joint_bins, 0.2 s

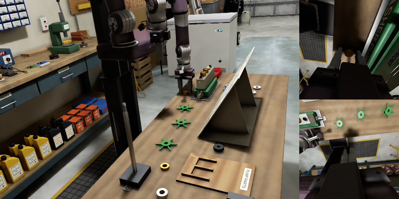R joints 16 -15 39 124 0 32 -20, 279 -250 1078, 0 0 -100, 8 -100 0, 5. L joints -42 50 31 98 3 0 130, 300 -29 828, 0 0 -100, 100 2 0, 44. Torso joints 806. Base. Camera 777 -1277 1385, -45 80 -40, 89 45 -11

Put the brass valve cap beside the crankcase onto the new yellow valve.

128 127 125 129 128 131 128 0 128 124 134 125 125 130 131 118 125 128 128 128
